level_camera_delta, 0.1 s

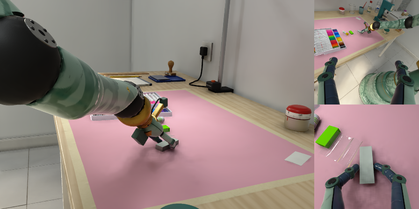R 27 261 596, 46 71 53, 76 0 -66, 22, tips 0 -16 96, 0 16 97. L -427 -19 742, 80 49 -36, -31 -19 -93, 83, tips 0 50 96, 0 -49 97. Camera 272, 1 28 96, 100 -4 0

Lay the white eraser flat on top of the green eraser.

R500500500500500500481t500506500i500493500 L500500500
